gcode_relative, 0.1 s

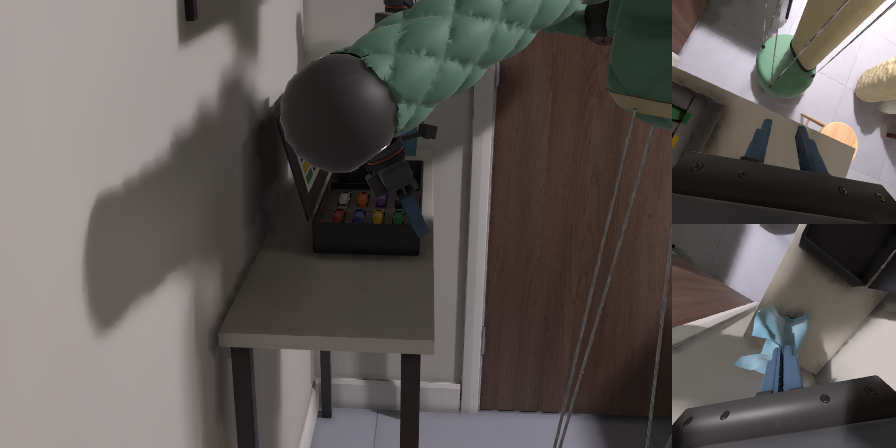R 855 -229 254, 1 -1 -100, 17 99 -1, 3. L 384 307 104, -34 -25 -90, -74 67 10, 34. Base. Camera -383 1341 593, 63 -69 -35, -74 -67 -2

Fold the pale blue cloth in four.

T1 G91 G1 X-9.8 Y11.4 Z12.5 A-0.1 B-0.4 C-3.7 S0.5
